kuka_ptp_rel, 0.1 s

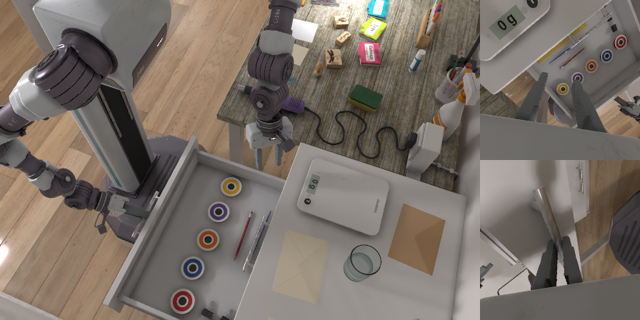R joints -55 17 -3 92 -3 23 103, 153 -251 25, 83 21 -51, -52 0 -85, 11. L joints 109 1 -125 103 -38 -1 140, 484 -78 302, 15 -27 -95, -78 -62 5, 43. Torso joints 672. Camera 598 -596 1268, -17 46 -87, 93 37 1

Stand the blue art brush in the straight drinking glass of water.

R: PTP_REL {A1 -0.07, A2 0.02, A3 0.02, A4 0.08, A5 0.00, A6 0.00, A7 0.02}
R: GRIP(0.1)
L: PTP_REL {A1 -4.16, A2 1.09, A3 -0.30, A4 -0.62, A5 3.19, A6 -3.38, A7 -5.00}
L: GRIP(31.6)
